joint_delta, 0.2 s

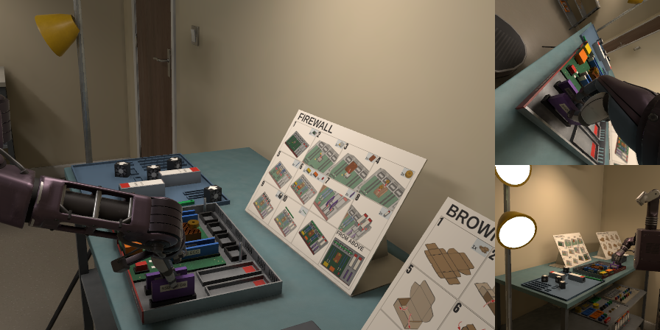R joints 86 122 -105 92 135 -64 -116, 212 -522 56, 27 -12 -95, 47 88 2, 5, tips 13 29 104, 20 47 106, 6 47 105, -9 36 47, -18 35 43. Torso joints 648. Base. Camera -286 -1088 554, 73 59 -34, 64 -77 4

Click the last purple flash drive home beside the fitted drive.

R504496486497498507492495t502515495i498492497m499492496r500500500l501499501 B500500500
